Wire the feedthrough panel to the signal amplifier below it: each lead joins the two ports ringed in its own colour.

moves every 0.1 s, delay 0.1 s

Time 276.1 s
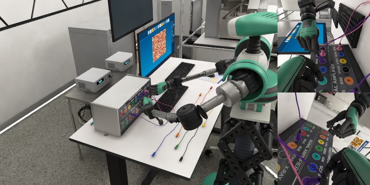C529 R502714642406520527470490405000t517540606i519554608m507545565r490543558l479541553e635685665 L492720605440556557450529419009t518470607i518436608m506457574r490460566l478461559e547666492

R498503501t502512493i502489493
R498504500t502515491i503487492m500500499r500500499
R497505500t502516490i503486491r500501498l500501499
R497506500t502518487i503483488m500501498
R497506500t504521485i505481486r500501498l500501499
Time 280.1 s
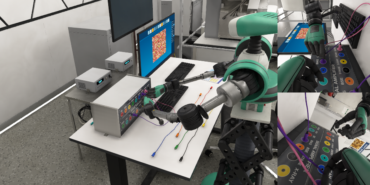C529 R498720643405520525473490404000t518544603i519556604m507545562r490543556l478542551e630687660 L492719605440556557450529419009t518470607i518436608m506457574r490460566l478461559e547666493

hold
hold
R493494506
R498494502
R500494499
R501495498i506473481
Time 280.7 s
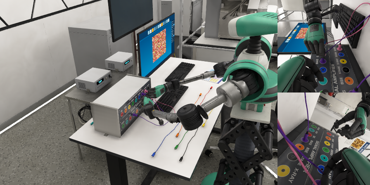C529 R499720643406520526472490405000t518544604i519555605m507545562r490543556l478542551e631687661 L492720605440556557450529419009t518470607i518436608m506457574r490460566l478461559e547666492

R500495499t505525479i506474480
Rt505525478i506474479
hold
hold
R500500500500500500500
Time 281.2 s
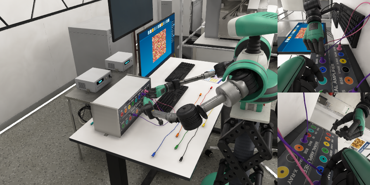C529 R500720642406521526471490405000t518543605i519554607m507545562r490543556l478542551e632688661 L492720605440556557450529419009t518470607i518436608m506457574r490460566l478461559e547666493

hold
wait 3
R500500500
hold
hold
hold
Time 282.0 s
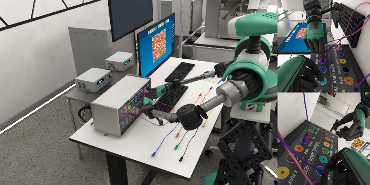C529 R500720642406521526471490405000t518544605i519554607m507545562r490543556l478542551e632688661 L492720605440556557450529419009t518470607i518436608m506457574r490460566l478461559e547666492

R499497500 L506497496
R499495501t503518485i504481486m500499503r500499502l501499501 L512495491
R499495500t501502497i501496496m500498507r500496504l501498505 L515496484499496500500
R500496500t500489501i499508501m500500508r500498508l500499505 L515499479498492500500
R506496497t499486502i498511501m499501507r500499507l500499504 L513502477498489500500
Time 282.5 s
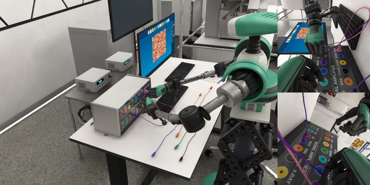C529 R500719642406521526472490405000t518542605i519554606m507543567r490540559l479540554e633687662 L496719600438557554453529416009t518470607i518436608m506457574r490460566l478461559e549665487

R512496495499501500500t500486503i498512502m499500506 L511503477497487500500
R520496492498504496500t500494501i499507501r500500502l500500502 L509504478497485500500
R525496491498508492500t500500499i500501500m500500502r500500502l500500502 L507505479497485500500
R526497491497511489500t500502499i500498500m500500501r500500501 L506507480497485499500
R525498493495513487500 L505506481497486499500
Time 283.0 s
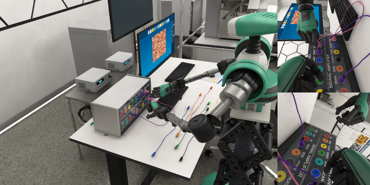C529 R509718639410528533463490407009t518530607i518565608m506544574r490540566l478540558e639685666 L501721588428560535475524406009t518470607i518436608m506457574r490460566l478461559e558669475

R524500496494514487500l501500501 L504506482497486499500
R523502498494514488500 L503506482497485499500
R522503499494515489500 L504505483497485499500
R522503500494515490500l500499501 L504505483497485499500
R521504501494516490500 L504504483497485498500
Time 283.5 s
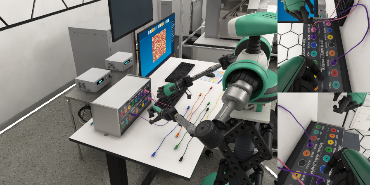C529 R522719637429550549439491421008t518531606i518564608m506543575r490540566l479540559e643678673 L502725577423563512501519402009t518470607i518436608m506457574r490460566l478461559e565674471

R520505503494516491500 L504505484498486498500
R519506504493516492500 L503505484498486498500
R519507505493517493500 L503505483498485498500
R519506505493517494500 L503504483497485498500
R519506504494517495500 L504504484497485498500
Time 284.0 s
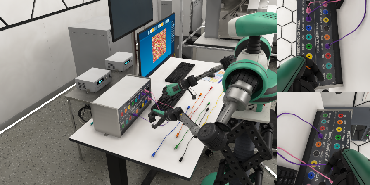C529 R533723640454566559418493443008t518531606i518564608m506543575r490540566l478539560e645681672 L504727567426566489528515405009t518470607i518436608m506457574r490460566l478461559e568677470

R519506505494518495500 L504504484498485498500
R520506505495518496500 L504504483498485497500
R520506505495519497500e502507495 L503503483498486497500
R520506505496519498500 L503503483499486498500
R521507505497519498500 L503504482499485497500e500503503
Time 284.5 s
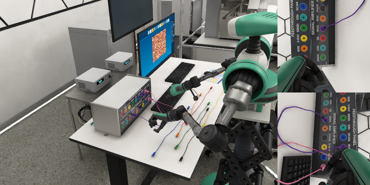C529 R545727642479575562404495473008t518531606i518564608m506543575r490540566l478539560e647685669 L506730558435569468552510415009t518470607i518436608m506457574r490460566l478461559e570680471

R522507505498519498500 L503504482498485497500
R522506505498519498500 L503504481498485497500
R522506506499519499500 L504506481499485497500
R524508506501520499500 L504507481500485497500
R524509506502520499500 L503509481499485497500
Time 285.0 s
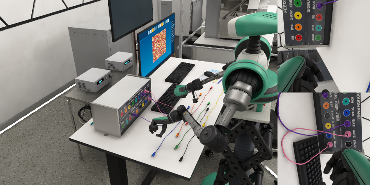C529 R557731645502578562400497507008t518531606i518564608m506543575r490540566l478539560e649690665 L508733547450571451573505432009t518470607i518436608m506457574r490460566l478461559e571682472

R524512506502519498500 L503512481499486497500
R523516506503519498500 L503516482500486497500
R519521505504518497500 L502518486500488498500
R515525504504516497500 L501519490500491498500
R510524502503510498500e496506490 L501517494500495499500
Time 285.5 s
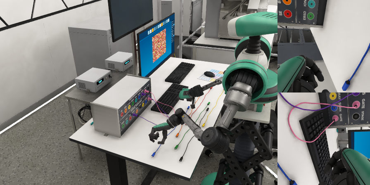C529 R570739648526575561408499540008t518531606i518564608m506543575r490540566l478539560e650696659 L510740538466573441587501451009t518470607i518436608m506457574r490460566l478461559e573686474

R505519501 L501514497
R502510501
R501504500500500500500 L501502500
hold
L500500500
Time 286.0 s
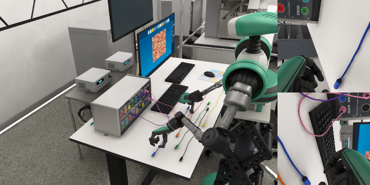C529 R572746648531573561411500546008t518531606i518564608m506543575r490540566l478539560e649697656 L510745537469573440589500454009t518470607i518436608m506457574r490460566l478461559e574688476

hold
hold
R500506499500499500500 L499506502
R501513498500498500500 L498512504500501500500
R502519497500497500500 L498517505500502500500
R501520497500496500500 L498518505499502500500
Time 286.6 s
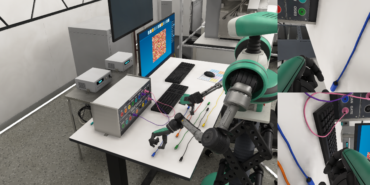C529 R572749648530573561410500544008t518531606i518564608m506543575r490540566l478539560e649698655 L509749538468573440588500453009t518470607i518436608m506457574r490460566l478461559e574689477

R501519498 L499517504
R501516499 L499514502500501500500
R501511499499499500500 L500510501
R500507499 L500507500
R500504500500500500500 L500504500
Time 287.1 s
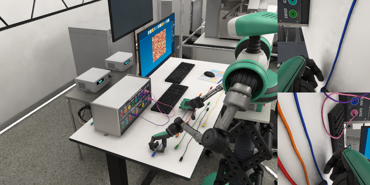C529 R572757647528573562409500541008t517531606i518564608m506543575r490540566l478539560e650699653 L509756539467573440588500452009t518470607i518436608m506457574r490460566l478461559e575692480

hold
hold
R500502498t500502500i500497500 L500501500t500498500i500503500
R501502497t501504500i501495500 Lt500496500i500505500
R501502497
Ri501495500 Lt500497500i500505500
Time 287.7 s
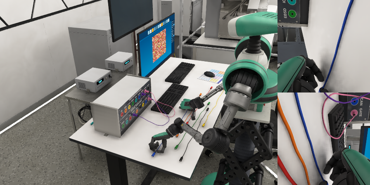C529 R572757647528573562409499541006t517532606i518563608m506543575r490540566l478539560e650699653 L509757539467573440587500452006t517468606i518438608m506457574r490460566l478461559e575692480

R501502498t500502500i500495500 Lt500498500i500505500
Ri500495500 Lt500498500
Rt500502500i501495500 Lt500498500i500505500
Rt500502500i501495500 Lt500498500i500505500
Rt500502500i501495500 Lt500497500
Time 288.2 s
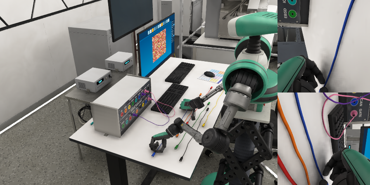C529 R572757646528573562409499541000t517536606i518559608m506543575r490540566l478539560e650700653 L509756539467573440587500452000t517464606i518443608m506457574r490460566l478461559e575692480

Rt500502500i501495500 Li500505500
R502500499t500502500i500495500 L501500499t500497500
R502497499t500502500i500495499 L501497499t500496500i501505499
R501493500t500503500i500495499 L501492499t500495499i501505498
R500488500t500504500i501495499 L500487500t500495499i501505498e495494496
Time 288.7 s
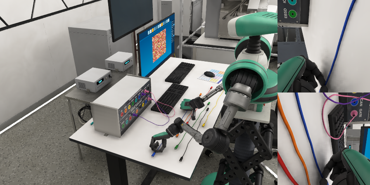C529 R572757646528573562409500541000t518538607i519553608m506543574r490540566l478539560e650700653 L509756539467573440587500452000t517461607i519448609m506457574r490460566l478461559e575692480

R500484500t500504500 L500484500t500497498i500503498
R500483500t500501499i500498499 L500483500t501494496i501506496m500500498r500500498l501499498
R500488500t500504497i501495497m500500499r500500499l501500499 L500488500t501491494i502509494m500500497r500500497
R500495501t501508495i502492494m500500497r500500497l501500497 Lm500500497l501499497
Rt501510495i502491494 Lm500500497r500500497
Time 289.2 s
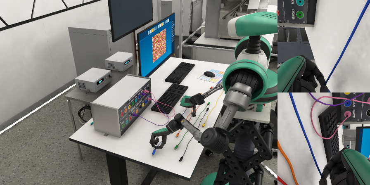C529 R572750646528573562409500541000t518538607i519552609m506543574r490540566l479539560e650699655 L509749539467573440587500451000t518461607i519448609m507456572r490460565l479460558e573689478

R500500500m500500497r500500497l501500497 Lm500500497r500500497l501500498
Rt500509495m500500497r500500497l501500497 Lm500500497l500500498
Rm500500497 Lm500500497r500500497l500500498
Rm500500497r500500497l500500498 Lm500500497l500500498
Rm500500497r500500497l500500498 Lm500500497r500499497l500499498
